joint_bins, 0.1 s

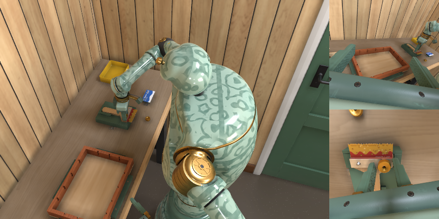R joints 43 61 -63 119 92 -102 86, 351 -289 918, -1 -1 -100, 1 100 -1, 34. L joints -65 41 47 139 -51 45 -97, 272 298 1129, 67 -72 -15, -73 -68 3, 110. Torso joints 419. Base. Camera 102 727 2138, 4 -66 -75, -100 -6 1

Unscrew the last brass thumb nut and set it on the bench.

129 128 127 128 129 128 171 78 128 128 128 128 128 128 128 255 128 128 128 128
